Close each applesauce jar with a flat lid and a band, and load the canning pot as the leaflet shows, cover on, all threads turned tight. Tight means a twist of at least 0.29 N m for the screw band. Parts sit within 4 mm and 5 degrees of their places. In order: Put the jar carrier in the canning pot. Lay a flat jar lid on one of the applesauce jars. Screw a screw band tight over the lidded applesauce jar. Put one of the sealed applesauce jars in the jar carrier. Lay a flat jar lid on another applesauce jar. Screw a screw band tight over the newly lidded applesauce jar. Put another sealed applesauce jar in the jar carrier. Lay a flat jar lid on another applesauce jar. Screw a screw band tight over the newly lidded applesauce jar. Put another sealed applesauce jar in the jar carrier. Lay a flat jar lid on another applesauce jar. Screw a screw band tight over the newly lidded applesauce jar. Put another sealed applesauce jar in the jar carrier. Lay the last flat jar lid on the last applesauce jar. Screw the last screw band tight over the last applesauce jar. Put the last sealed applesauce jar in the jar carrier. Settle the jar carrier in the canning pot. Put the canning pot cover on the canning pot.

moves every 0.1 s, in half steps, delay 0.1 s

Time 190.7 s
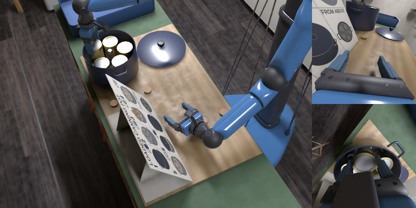C555 R411792529500600501520499598068e488727551 L498816457440532574578500563086e592770460

R503502499
hold
hold
R500496500
hold
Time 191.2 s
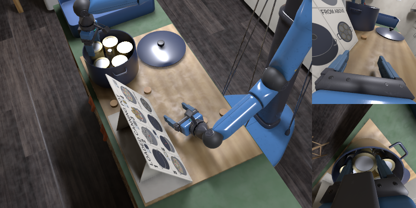C555 R411794529499600501520499598068e488726551 L498816457440532574578500563086e592770459

hold
R502504501499500502500
R504514502
R504518502499500502500
R502518501498500504500
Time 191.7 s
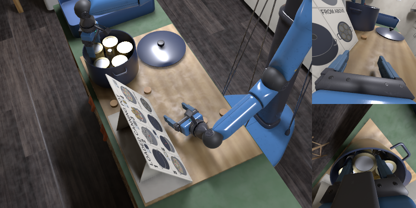C555 R411797529499600501520500598068e488727551 L498816457440532574578500563086e592770459

R504518502
R504514502499500502500
R502506501
hold
hold
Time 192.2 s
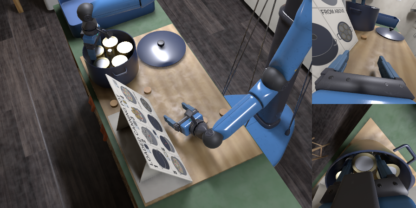C555 R411801529497600500520501598068e489729551 L498816457440532574578500563086e592770459

R503502499500500500510
R503502499500500500508
hold
hold
R500500500
hold
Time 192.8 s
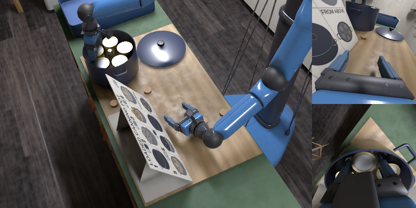C555 R412801529497600500520501598076e489729551 L498816457440532574578500563086e592770459

R502486501 L512494492
R508466501500498500500 L529484478499502497500
R518456503499492502500 L542474468498500495500
R532460503499484506500 L548470464496494494500
R538466503500478511500 L548470464496490494500
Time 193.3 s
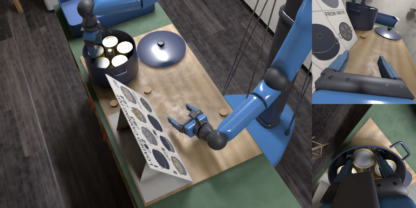C555 R413795529496600500517501599076e493735552 L503813453441534574578499563086e596771460

R542466503498470514500 L551468463494488493500
R549466503498460521500 L555464458492486492500
R555466504496452524500 L558460455491484492500
R558464503496448524500 L564454451489482489500
R556464502498448525500 L570450447489480489500
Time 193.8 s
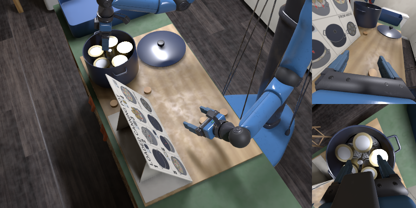C555 R426785530480598493484504599076e510755556 L518803441435543563569498572086e607775466

R548470501499456523500 L570452447489478489500
R535480500497468516500 L566456452489480489500
R518490499499482508500 L551464461491484490500
L534476471494488493500
L518488484
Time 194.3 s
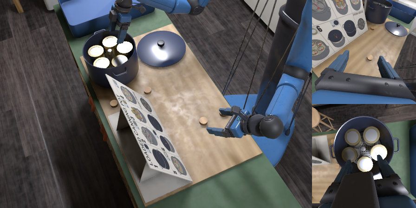C555 R437778530467593482451500587076e522764561 L536791428430555545554500584086e614776471

hold
L500498500
hold
R500500500500500500460
R493516497500500500460
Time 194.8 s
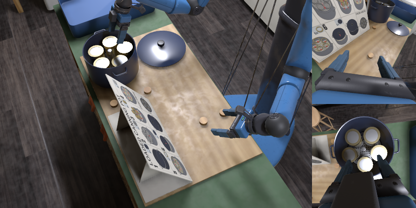C555 R437779530467593482451500587076e522764561 L539789426429556543552500586086e614776471

R484530491500500500460
R481536489
R481536489
R482538490500500500466
R482538490
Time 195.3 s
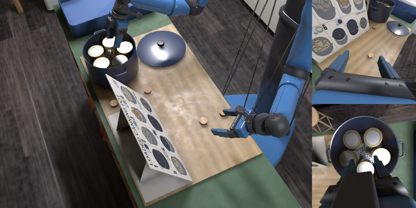C555 R433786528468593482451500587049e522764560 L539789426429556543552500586086e614776471

R484538491
R486538492
R488536493
R489528495
R494516498
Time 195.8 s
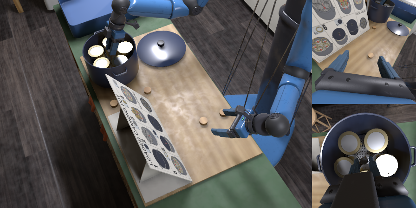C555 R428797525468593482451500587030e521763560 L539789426429556543552500586086e614776471

hold
hold
hold
R500498500500500500470
hold
R500500500
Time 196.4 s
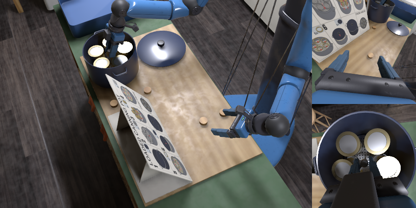C555 R428799525468593482451500587030e521763559 L539789426429556543552500585086e614776471

hold
hold
hold
R502498501
R500494500
R500492500
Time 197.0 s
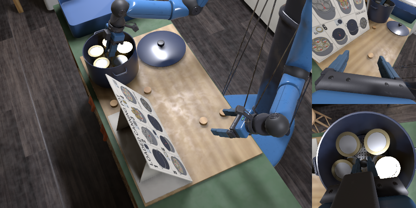C555 R428799525468593482451500587021e521763559 L539789426429556543552500586086e614776471

R498492499
R496494498
R496498498499502502500
hold
R496500498 L498500499501500498500
